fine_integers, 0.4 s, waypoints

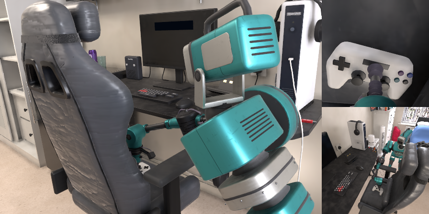R 636 -153 560, 0 0 -100, -35 94 0, 0. Camera -215 556 1203, 66 -69 -30, -73 -68 -6
63618,-15347,56039,5517,-30927,68,0

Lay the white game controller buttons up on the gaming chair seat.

62840,-15340,53476,5520,-30931,61,0
